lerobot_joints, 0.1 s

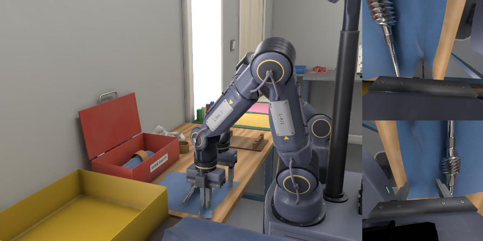R joints -25 53 37 99 -46 63 -5, 328 113 21, 0 0 -100, 100 0 0, 68. L joints 7 9 2 130 -30 43 -72, 318 256 13, 1 0 -100, -100 0 -1, 2. Torso joints 422. Camera -61 1112 560, 45 -85 -28, -89 -46 -4
{"right_j1.pos": -24.6, "right_j2.pos": 52.6, "right_j3.pos": 36.8, "right_j4.pos": 99.2, "right_j5.pos": -45.9, "right_j6.pos": 63.3, "right_j7.pos": -4.8, "right_grip.pos": 61, "left_j1.pos": 6.8, "left_j2.pos": 9.0, "left_j3.pos": 2.1, "left_j4.pos": 130.2, "left_j5.pos": -30.4, "left_j6.pos": 42.8, "left_j7.pos": -72.0, "left_grip.pos": 2, "t1.pos": 421.9}

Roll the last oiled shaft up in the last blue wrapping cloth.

{"right_j1.pos": -24.7, "right_j2.pos": 53.1, "right_j3.pos": 36.4, "right_j4.pos": 99.1, "right_j5.pos": -46.2, "right_j6.pos": 62.9, "right_j7.pos": -4.7, "right_grip.pos": 64, "left_j1.pos": 6.9, "left_j2.pos": 9.2, "left_j3.pos": 1.9, "left_j4.pos": 130.4, "left_j5.pos": -30.6, "left_j6.pos": 42.8, "left_j7.pos": -71.9, "left_grip.pos": 0, "t1.pos": 421.8}
